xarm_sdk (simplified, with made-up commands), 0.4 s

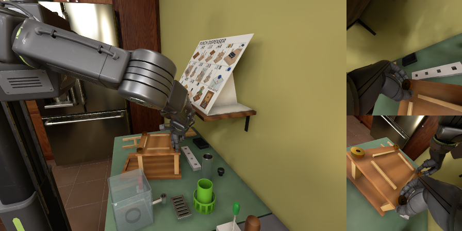R 483 -50 153, -1 -9 -100, 11 99 -9, 23, tips 13 21 105, 20 57 106, 5 57 105, -8 34 56, -18 32 50. L 526 102 153, -8 -4 -100, -88 -47 9, 23, tips 13 -21 105, 20 -57 106, 5 -57 106, -8 -34 55, -18 -33 50. Base. Camera 297 -662 549, 26 90 -36, 96 -29 -2
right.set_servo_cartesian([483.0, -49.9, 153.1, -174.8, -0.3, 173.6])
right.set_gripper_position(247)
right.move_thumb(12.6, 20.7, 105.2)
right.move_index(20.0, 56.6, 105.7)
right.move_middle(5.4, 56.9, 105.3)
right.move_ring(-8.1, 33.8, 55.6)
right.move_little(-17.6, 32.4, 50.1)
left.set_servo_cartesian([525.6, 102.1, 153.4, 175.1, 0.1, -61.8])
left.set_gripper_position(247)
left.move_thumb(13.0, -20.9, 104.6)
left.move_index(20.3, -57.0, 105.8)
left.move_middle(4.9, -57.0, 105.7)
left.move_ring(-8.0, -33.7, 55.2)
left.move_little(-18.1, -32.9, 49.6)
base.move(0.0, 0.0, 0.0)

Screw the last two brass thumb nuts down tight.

right.set_servo_cartesian([483.7, -49.6, 152.6, -174.8, 0.0, 172.3])
right.set_gripper_position(38)
right.move_thumb(15.1, 47.6, 94.0)
right.move_index(18.0, 45.0, 101.6)
right.move_middle(4.5, 46.3, 100.0)
right.move_ring(-8.1, 33.8, 52.7)
right.move_little(-17.6, 32.4, 48.1)
left.set_servo_cartesian([526.0, 101.5, 152.4, 175.1, 0.1, -75.0])
left.set_gripper_position(49)
left.move_thumb(14.5, -37.6, 99.7)
left.move_index(18.9, -46.2, 102.9)
left.move_middle(4.9, -46.9, 102.1)
left.move_ring(-8.0, -33.7, 53.2)
left.move_little(-18.0, -32.9, 48.6)
base.move(-0.1, 0.1, 0.0)
